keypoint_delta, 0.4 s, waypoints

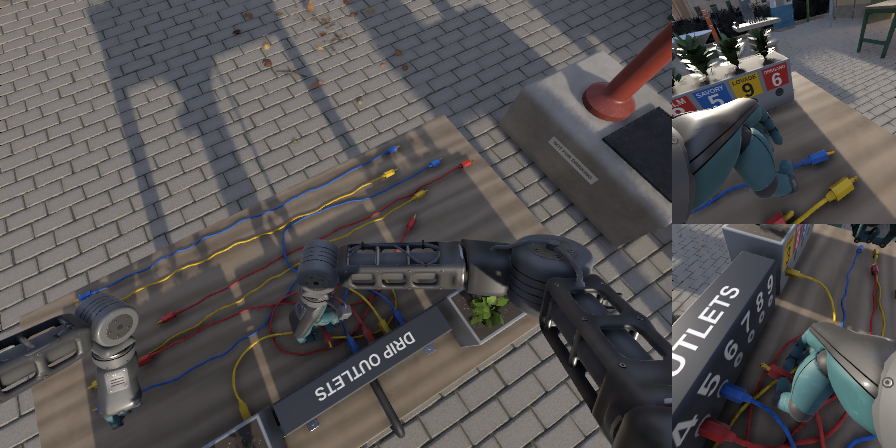R -21 756 66, 45 88 -16, -82 34 -46, 3, tips 18 34 106, 19 60 108, 7 45 62, -10 43 56. L -440 746 -60, -37 92 -15, -35 1 94, 14, tips 17 -26 106, 17 -68 108, 6 -43 74, -10 -40 66. Base. Camera 793, 0 92 40, 100 0 0

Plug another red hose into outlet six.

R516507469495503509504500511t500508496i502491495m500500500r500500500 L500500500499500504502500495t500500501i500500499m500500500r500500500 B500500500
